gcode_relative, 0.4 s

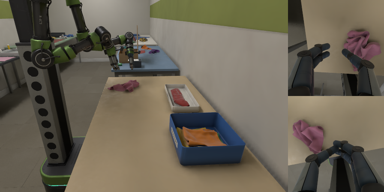R 375 -34 206, 24 -2 -97, -11 -99 -1, 0, tips 0 -2 140, 12 2 145, -12 1 144. L 470 272 131, 8 0 -100, 0 -100 0, 30, tips 0 24 146, 12 -23 147, -12 -23 147. Base. Camera 497 -1219 524, 4 91 -40, 100 -5 0

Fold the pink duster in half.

T1 G91 G1 X-2.5 Y10.7 Z-7.8 A0.5 B1.0 C-1.0 S12.3
T1 M100 (thumb) 0.0 -38.4 14.1
T1 M100 (index) 0.0 34.4 11.4
T1 M100 (middle) 0.0 35.4 10.6
